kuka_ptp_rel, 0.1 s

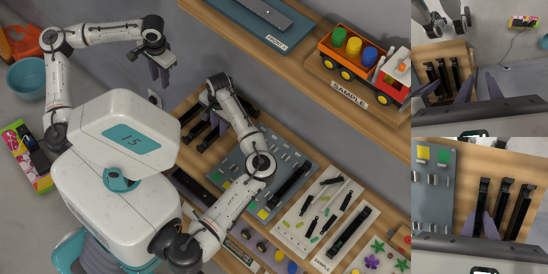R joints 90 -1 -89 69 90 -91 -113, 484 56 19, 0 0 -100, -4 100 0, 23. L joints 106 56 -89 104 103 -102 50, 439 276 131, 0 0 -100, -2 100 0, 36. Torso joints 246. Base. Camera -254 -656 1734, 35 37 -86, 70 -71 -2

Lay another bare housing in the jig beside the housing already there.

R: PTP_REL {A1 1.00, A2 -0.03, A3 -0.01, A4 -0.11, A5 0.95, A6 -0.34, A7 -0.06}
R: GRIP(16.1)
L: PTP_REL {A1 -0.21, A2 0.07, A3 -0.10, A4 0.14, A5 -0.17, A6 0.24, A7 0.01}
SET_torso({t1 2.1})
